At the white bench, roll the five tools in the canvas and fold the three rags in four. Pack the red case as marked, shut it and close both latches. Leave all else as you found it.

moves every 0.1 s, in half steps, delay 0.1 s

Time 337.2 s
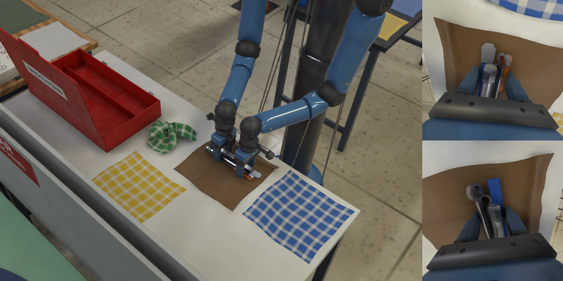C546 R520826540500600500567500574056e543754616 L541826521500600500433500426058e613754552

R500498503500500500497 L503500502500500500495
R502500504
R502500504500500500494 L503500502
L503500502
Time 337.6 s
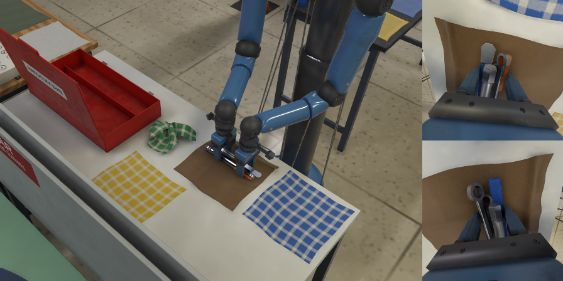C546 R520826540500600500567500574053e543754616 L541826521500600500433500426056e614754552

R500500503501500498500 L503500502
L503500502498500499500
R500500503500500500505
hold
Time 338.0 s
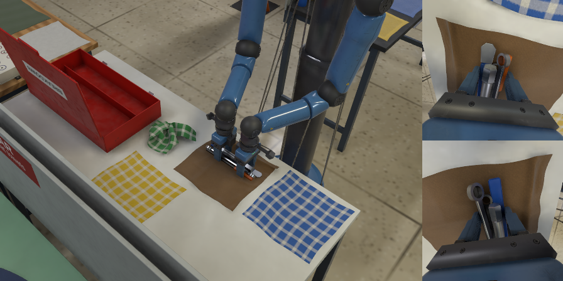C546 R520826541500600500567500574053e543754616 L542826521500600500434500425056e614754553

hold
hold
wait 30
R499500502500500500517 L503498500500500500514
hold
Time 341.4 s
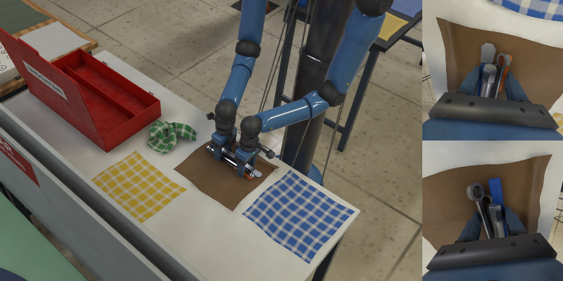C546 R520826541500600500567500574053e543754616 L542826521500600500434500425056e614754553

hold
L500500500
hold
hold
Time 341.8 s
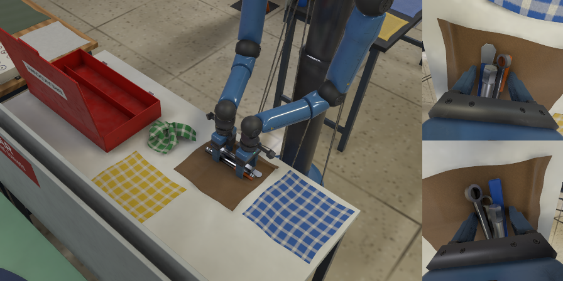C546 R520826541500600500567500575070e543754617 L542826522500600500434500425070e614754553

hold
L500498500
hold
hold
R501482498 L500484500
